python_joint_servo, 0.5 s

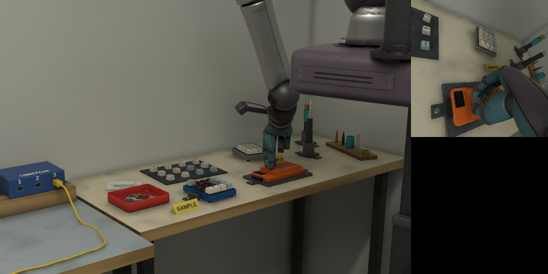R joints 5 76 -18 113 12 -36 33, 418 -200 864, 0 0 -100, 65 -76 0, 7, tips 15 36 123, 24 57 125, 6 58 124, -10 43 56, -22 42 51. Torso joints 903. Base. Camera -441 1091 1311, 63 -74 -24, -76 -65 0
arm.servo_j([0.080, 1.331, -0.322, 1.966, 0.216, -0.629, 0.581])
arm.gripper.move(0.007)
arm.move_thumb(0.015, 0.036, 0.123)
arm.move_index(0.024, 0.057, 0.125)
arm.move_middle(0.006, 0.058, 0.124)
arm.move_ring(-0.010, 0.043, 0.056)
arm.move_little(-0.022, 0.042, 0.051)
torso.move(0.903)
base.move(0.000, 0.000, 0.000)

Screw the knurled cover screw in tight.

arm.servo_j([-0.514, 1.620, -0.822, 1.770, 1.116, 0.303, 0.954])
arm.gripper.move(0.000)
arm.move_thumb(0.017, 0.053, 0.117)
arm.move_index(0.022, 0.050, 0.122)
arm.move_middle(0.006, 0.054, 0.123)
arm.move_ring(-0.010, 0.042, 0.056)
torso.move(0.905)
